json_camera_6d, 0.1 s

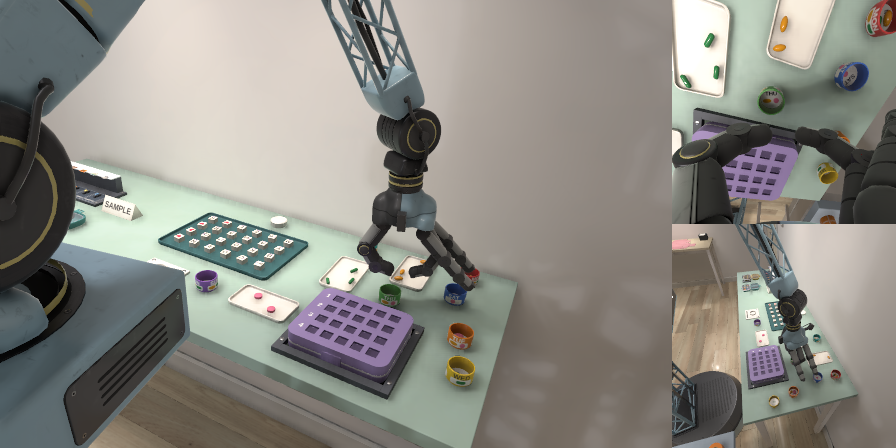R 125 95 886, 2 90 43, 98 7 -20, 26, tips 0 -26 158, 30 124 158, 0 24 160, -30 121 160. Camera 552, 6 -90 -44
{"arm": {"position": [0.125, 0.095, 0.886], "rotation": [0.215, -0.423, 0.880, 0.976, 0.074, -0.203], "gripper": 0.026, "thumb": [0.000, -0.026, 0.158], "index": [0.030, 0.124, 0.158], "middle": [0.000, 0.024, 0.160], "ring": [-0.030, 0.121, 0.160]}}

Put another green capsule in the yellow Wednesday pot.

{"arm": {"position": [0.084, 0.089, 0.925], "rotation": [0.389, -0.389, 0.835, 0.920, 0.122, -0.372], "gripper": 0.027, "thumb": [0.000, -0.026, 0.158], "index": [0.030, 0.124, 0.157], "middle": [0.000, 0.023, 0.160], "ring": [-0.030, 0.125, 0.156]}}
